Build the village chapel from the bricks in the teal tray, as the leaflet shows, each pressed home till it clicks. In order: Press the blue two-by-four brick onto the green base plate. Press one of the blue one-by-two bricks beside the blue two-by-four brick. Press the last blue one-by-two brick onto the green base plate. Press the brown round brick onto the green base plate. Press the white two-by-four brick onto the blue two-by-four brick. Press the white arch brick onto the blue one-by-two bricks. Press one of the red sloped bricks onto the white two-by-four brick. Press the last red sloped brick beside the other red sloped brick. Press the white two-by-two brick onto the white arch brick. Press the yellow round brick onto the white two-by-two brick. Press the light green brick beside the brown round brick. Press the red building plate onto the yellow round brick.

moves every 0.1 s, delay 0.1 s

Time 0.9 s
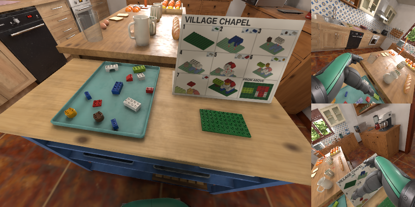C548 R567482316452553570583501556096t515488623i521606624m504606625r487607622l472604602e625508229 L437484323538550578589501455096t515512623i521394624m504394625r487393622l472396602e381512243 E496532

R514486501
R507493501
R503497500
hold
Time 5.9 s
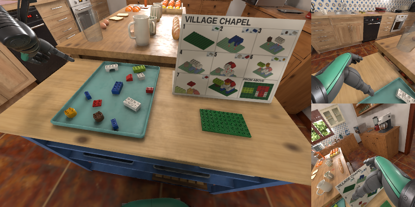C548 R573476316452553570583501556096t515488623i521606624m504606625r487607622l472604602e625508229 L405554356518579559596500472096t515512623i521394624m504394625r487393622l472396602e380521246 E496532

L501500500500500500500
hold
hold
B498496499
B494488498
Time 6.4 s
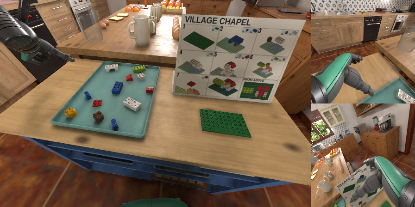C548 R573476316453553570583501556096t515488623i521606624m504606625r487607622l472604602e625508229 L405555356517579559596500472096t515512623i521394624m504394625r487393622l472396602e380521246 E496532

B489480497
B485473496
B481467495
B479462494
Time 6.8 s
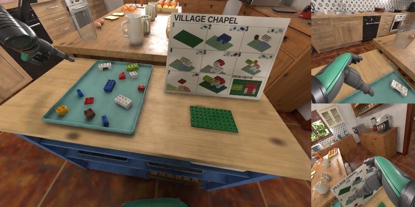C549 R573476316453553570583501556096t515488623i521606624m504606625r487607622l472604602e623508230 L405555356518579559596500472096t515512623i521394624m504394625r487393622l472396602e378521247 E496532

B477458493
B475455493
B474454493
B475455493
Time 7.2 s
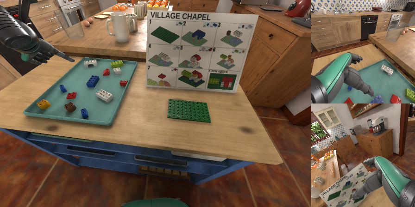C549 R573476316453553570583501556096t515488623i521606624m504606625r487607622l472604602e622508230 L405555356517579559596500472096t515512623i521394624m504394625r487393622l472396602e378521247 E496532

B477458493
B479462494
B482467495
B485473496
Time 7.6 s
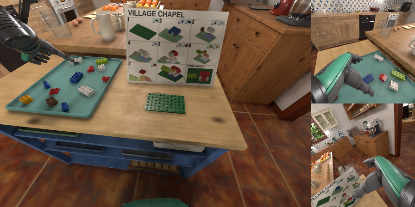C548 R573476316452553570583501556096t515488623i521606624m504606625r487607622l472604602e623508230 L405554356517579559596500472096t515512623i521394624m504394625r487393622l472396602e378521247 E496532

B489480496
B494488498
hold
hold
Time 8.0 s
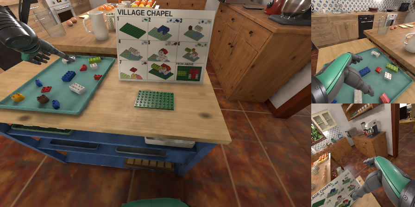C548 R573476316452553570583501556096t515488623i521606624m504606625r487607622l472604602e624508229 L405554356517579559596500472096t515512623i521394624m504394625r487393622l472396602e379521247 E496532

hold
hold
hold
hold
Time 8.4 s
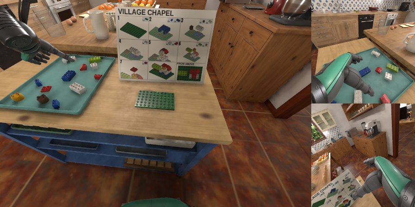C548 R573476316452553570583501556096t515488623i521606624m504606625r487607622l472604602e625508229 L405555356517579559596500472096t515512623i521394624m504394625r487393622l472396602e380521246 E496532

hold
hold
hold
hold
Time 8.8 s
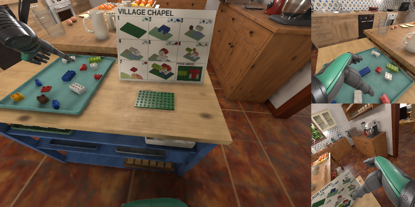C549 R573476316452553570583501556096t515488623i521606624m504606625r487607622l472604602e625508229 L405555356517579559596500472096t515512623i521394624m504394625r487393622l472396602e380521246 E496532

R500502500 L500502500e499507500
R499509502e499502494 L500510501e498529504
R499516503499500500500e497506489 L500518501499500500500e497548507
R499516502e496509489 L499519500e498552507
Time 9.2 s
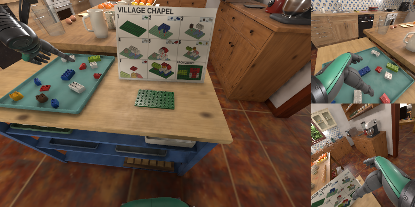C549 R573477316452553570583501556096t515488623i521606624m504606625r487607622l472604602e625506227 L406556356518579559596500472096t515512623i521394624m504394625r487393622l472396602e380524246 E496532

R500509499500500500500e496506488 Le499542505
R500498495e497498487 L499496499502500500500e501524502
R501496494501500500500e499496492
hold
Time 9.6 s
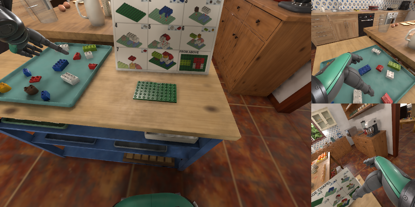C551 R573473312453553570583501556096t515488623i521606624m504606625r487607622l472604602e624501218 L406551352518579559596500472096t515512623i521394624m504394625r487393622l472396602e380534245 E496532

hold
hold
E506498
E526492
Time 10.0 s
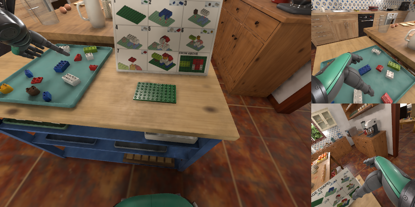C551 R573474312453553570583501556096t515488623i521606624m504606625r487607622l472604602e624502218 L406552353518579559596500472096t515512623i521394624m504394625r487393622l472396602e380535245 E496532

E553483
E573477
E573477
E550484
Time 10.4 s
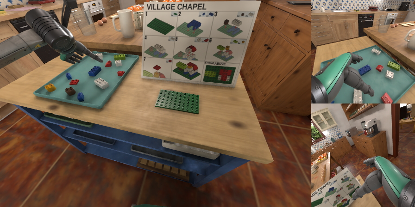C547 R590475294468553578593501537096t515488623i521606624m504606625r487607622l472604602e620503192 L434554368529579554588500452096t515512623i521394624m504394625r487393622l472396602e387536268 E508528

hold
hold
hold
hold
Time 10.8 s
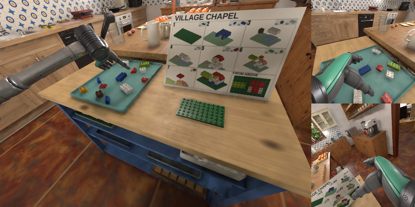C544 R598477282478553582597501526096t515488623i521606624m504606625r487607622l472604602e615504177 L453555375536579550581500442096t515512623i521394624m504394625r487393622l472396602e393537281 E516526

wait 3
Li499500500m500507500r500502500
Li497500500m500533494r500520501l501508504
Li495500500m501555473r501552487l503537506
Lm502549457r502561457l507560486
Li497500500m502525462r502539448l506551460
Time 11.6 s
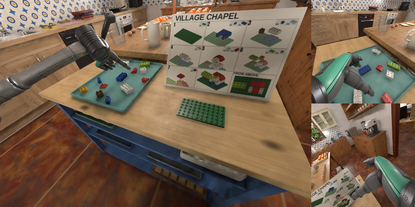C544 R598477282478553582597501526096t515488623i521606624m504606625r487607622l472604602e615504177 L453555375536579550581500442084t515512623i518395624m504431616r488421621l473411608e393538281 E516526

Lr502511463l507523456
Lm500502493r501501489l501504476
Lm500500495r500500498l500500492
Lt500498501i500507502m500500496r500500497l500499495
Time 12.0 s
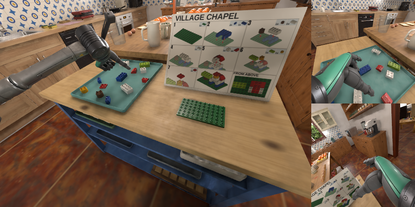C544 R598477282478553582597501526096t515488623i521606624m504606625r487607622l472604602e615504177 L453555375536579550581500442071t515512623i515395624m506456578r490460569l479462564e393538281 E516526

L498500503500498500500t500492501i500512501
L496501508500496500500t500488501i500515501
L493505516500494500500t500487501i500511500
L489511522500491500500i500511500
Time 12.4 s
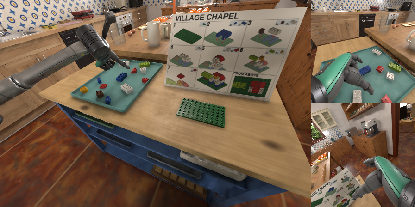C544 R598477282478553582597501526096t515488623i521606624m504606625r487607622l472604602e615504177 L452555377535579551583500444058t515506624i515408625m506456574r490460566l479461560e394538282 E516526

L488521524501489500500i500512500
L489527522501488500500t500497498i500505500
L491527516501489500500t500492499i500505500
L494523510501491500500t500489500
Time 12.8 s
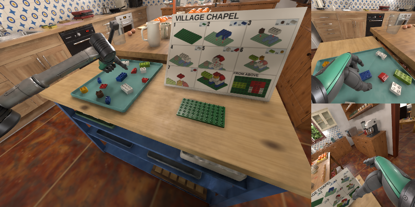C544 R598477282478553582597501526096t515488623i521606624m504606625r487607622l472604602e615504177 L447563386527578556590500457042t515496625i515421626m506456574r490460566l479461560e400541287 E516526

L497515505501495500500t500497500i500504499
L499507502500498500500t500487499i501516497m500500498r500500498l500500498
L500503500500499500500t500497500i500499500m500500501r499500500l500501500
Lt500498500i500498501m500500501r500500501l500500501
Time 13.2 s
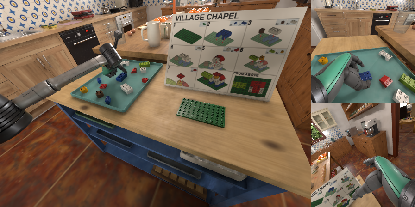C544 R598477282478553582597501526096t515488623i521606624m504606625r487607622l472604602e615504177 L445570390522578559594500465028t515486624i515428624m506456574r490460565l479461559e403543289 E516526

Li500492501l500500501
Li500497500
hold
hold
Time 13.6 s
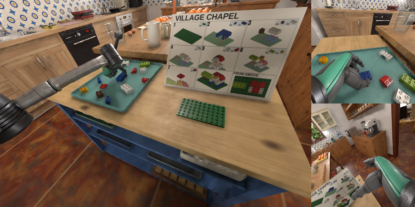C544 R598477282478553582597501526096t515488623i521606624m504606625r487607622l472604602e615504177 L445571390522578559594500466028t515483624i515424625m506457574r490460566l479461560e403543289 E516526

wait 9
L500500497
L501502494
L502506493500501500500
L502510494t500497500i500502500
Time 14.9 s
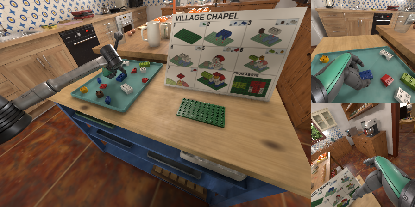C544 R598477282478553582597501526096t515488623i521606624m504606625r487607622l472604602e615504177 L445571388522578559594500465028t515483624i515424625m506457574r490460566l479461560e402543288 E516526

L501510497t500495500i500504500
L500507499i500504500
L500504500t500495499i500505499m500500499r500500499
Lt500499500i500501500m500500499r499500500
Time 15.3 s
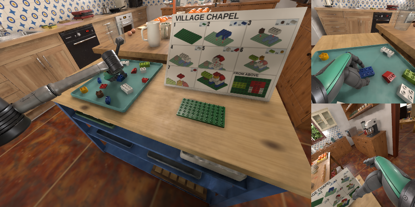C544 R598477282478553582597501526096t515488623i521606624m504606625r487607622l472604602e615504177 L446575387522578559594500465021t515479624i516427625m506457574r490460566l479461560e401544287 E516526

Lt500495499i500505499r500500499l500500499
Lt501488498i501512498m500500497r500500497l501500497
Lt499498501i499502501m500500501r500500501l501500500
Lt500499500i500501500m500500501r500500501l500500501
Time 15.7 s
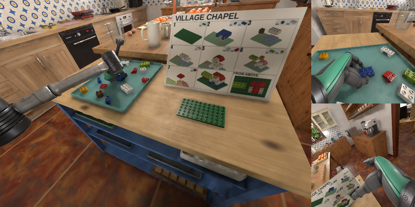C544 R598477282478553582597501526096t515488623i521606624m504606625r487607622l472604602e615504177 L446575387522578559594500465015t516474624i516432625m506457572r490460564l479461558e401545287 E516526

Lt500489497i501510497m500500499r500499499l500500499
Lt502480494i503520494m500500497r500500497
Lt502479494i503520494m500500497r500500497l501500497
Lt502478493i503522493m500500497r500500497
